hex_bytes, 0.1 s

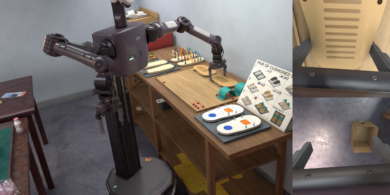R -245 687 1231, 0 100 0, 65 0 76, 110. L 434 920 2209, 0 100 0, -95 0 -30, 110. Base. Camera 953, -5 42 91, 99 13 0

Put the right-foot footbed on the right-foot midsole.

8008008008008008000008008008008008008004F6800800800
